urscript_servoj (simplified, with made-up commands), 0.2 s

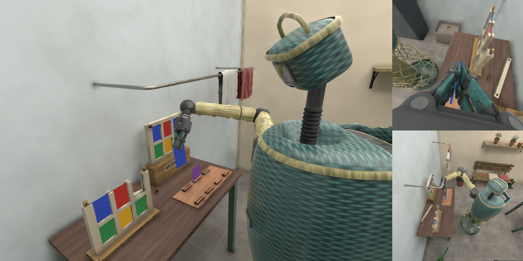R joints 93 108 102 126 129 75 -34, 457 -469 361, 24 62 -75, 81 -55 -19, 3. Torso joints 648. Base. Camera 356 521 801, 0 -94 -34, -100 1 -3
servoj([1.6242, 1.8784, 1.7731, 2.1942, 2.2597, 1.3080, -0.5881])
rq_move(248)
set_torso([0.648])
set_base([0.000, 0.000, 0.0000])

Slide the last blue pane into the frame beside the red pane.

servoj([1.6410, 1.7897, 1.7862, 2.1921, 2.2451, 1.2585, -0.4853])
rq_move(255)
set_base([0.000, 0.000, 0.0002])
